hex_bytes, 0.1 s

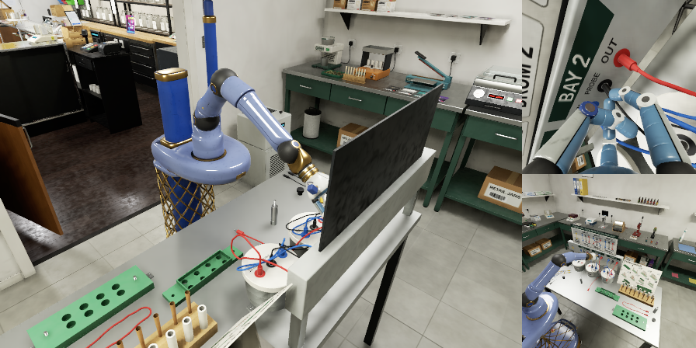R 252 582 737, 62 54 -56, -40 84 37, 15, tips 0 28 101, 8 4 144, -8 6 144. Base. Camera 794, 1 51 86, 100 -2 0

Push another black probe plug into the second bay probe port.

80080E7EE800800800E5A8008008007F580B7F4800800800800800800
